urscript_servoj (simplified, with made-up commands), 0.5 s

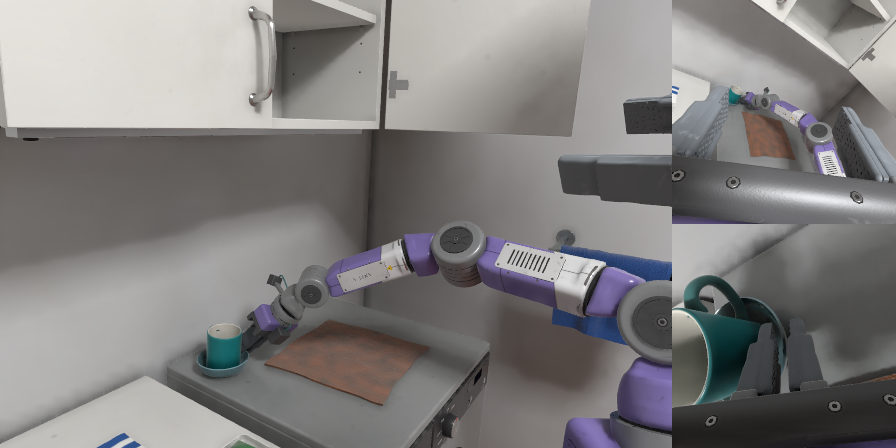R joints 43 67 33 49 118 -22 44, 691 -509 36, 68 -18 -71, -58 -72 -37, 13. L joints -38 -41 -15 135 45 27 133, 291 77 518, 59 -81 -7, -71 -56 42, 94. Torso joints 180. Camera 501 447 529, 0 -98 -22, -100 -1 3
right: servoj([0.7575, 1.1713, 0.5836, 0.8502, 2.0567, -0.3887, 0.7653])
right: rq_move(219)
left: servoj([-0.6676, -0.7088, -0.2619, 2.3508, 0.7860, 0.4784, 2.3128])
left: rq_move(0)
set_torso([0.180])

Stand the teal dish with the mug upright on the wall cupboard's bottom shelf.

right: servoj([0.7521, 1.1940, 0.5905, 0.8210, 2.0579, -0.3911, 0.7498])
left: servoj([-0.6685, -0.7085, -0.2630, 2.3509, 0.7862, 0.4782, 2.3121])
